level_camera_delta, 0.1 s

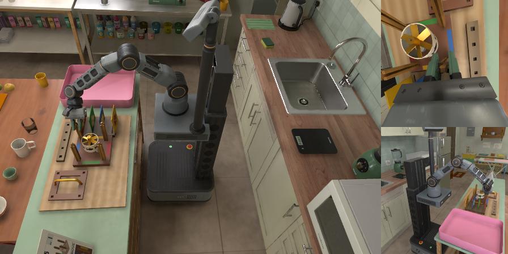R -500 1179 908, 5 80 -60, -100 0 -9, 19. Base. Camera 1336, 6 78 62, 100 -7 0

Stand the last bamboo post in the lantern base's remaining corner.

R500499500501500500515 B500500500
